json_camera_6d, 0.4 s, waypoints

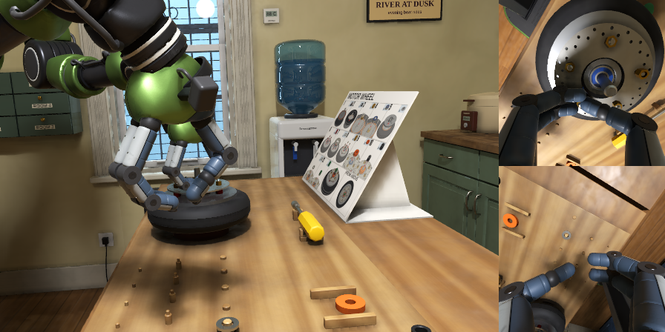R -71 41 428, 4 98 18, -81 14 -58, 16, tips 0 -17 130, 12 16 131, -12 16 131. L -98 41 766, 4 98 19, 76 -15 63, 0, tips 0 7 127, 12 -4 128, -12 -11 131. Base. Camera 284, -4 -98 -18
{"right": {"position": [-0.071, 0.041, 0.428], "rotation": [0.591, 0.124, -0.797, -0.806, 0.140, -0.576], "gripper": 0.016, "thumb": [0.000, -0.017, 0.130], "index": [0.012, 0.016, 0.131], "middle": [-0.012, 0.016, 0.131]}, "left": {"position": [-0.098, 0.041, 0.766], "rotation": [-0.648, -0.115, 0.753, 0.761, -0.152, 0.631], "gripper": 0.000, "thumb": [0.000, 0.007, 0.127], "index": [0.012, -0.004, 0.128], "middle": [-0.012, -0.011, 0.131]}, "base": [0.000, 0.000, 0.000]}

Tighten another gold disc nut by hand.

{"right": {"position": [-0.071, 0.041, 0.428], "rotation": [0.591, 0.123, -0.797, -0.806, 0.140, -0.576], "gripper": 0.016, "thumb": [0.000, -0.017, 0.130], "index": [0.012, 0.015, 0.131], "middle": [-0.012, 0.016, 0.131]}, "left": {"position": [-0.099, 0.047, 0.767], "rotation": [-0.641, -0.116, 0.759, 0.766, -0.150, 0.625], "gripper": 0.000, "thumb": [0.000, -0.003, 0.121], "index": [0.012, 0.002, 0.125], "middle": [-0.012, 0.004, 0.122]}, "base": [0.000, 0.000, 0.000]}
